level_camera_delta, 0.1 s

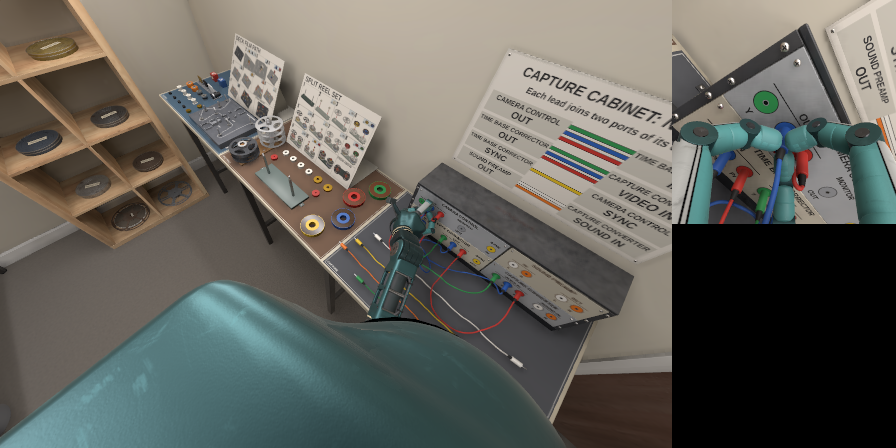R 297 612 460, 72 17 67, 65 -49 -58, 8, tips 0 -11 135, 9 5 135, -13 7 135. Base. Camera 1614, 0 84 55, 100 0 0

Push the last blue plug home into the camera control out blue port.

R504503502499500500501t500518485i477487478m524486479 B500500500
